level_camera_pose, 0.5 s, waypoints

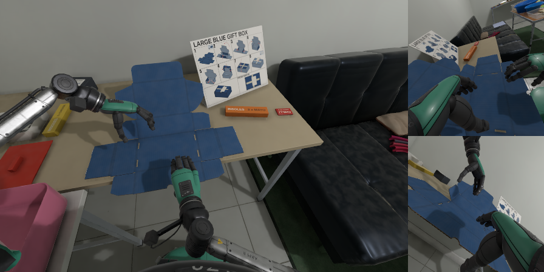R -85 502 244, -17 82 55, -24 -58 78, 96, tips 15 -12 123, 21 106 124, 4 106 125, -13 107 122, -28 104 102. L -223 406 362, 19 96 -21, -81 3 -58, 78, tips 15 0 125, 21 -94 126, 4 -93 125, -12 -94 122, -27 -94 107. Base. Head 3 45. Camera 1331, 0 76 65, 100 1 0
R479626311483582555476442578096t500500500i500500500m500500500r500500500l500500500 L444601341519596479419503442078t500500500i500500500m500500500r500500500l500500500 B500500500 E500500

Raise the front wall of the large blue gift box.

R478627317482575563480434572096 L448618344501600499403501477083t500502500i500499500m500497500r500497500l500498499 B500500499 E502500
